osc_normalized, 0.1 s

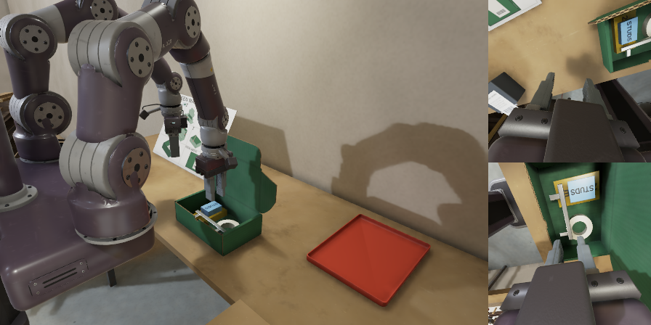R 390 -39 940, 2 1 -100, 100 1 2, 28. L 417 208 990, 1 -1 -100, -50 -86 0, 53. Base. Camera -101 -657 1396, 63 65 -41, 72 -69 2

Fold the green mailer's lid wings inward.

[0.004, -0.102, 0.135, 0.000, 0.000, 0.000, 0.32, 0.065, -0.023, 0.046, -0.002, 0.008, -0.176, -0.13, 0.000, 0.000, 0.000]
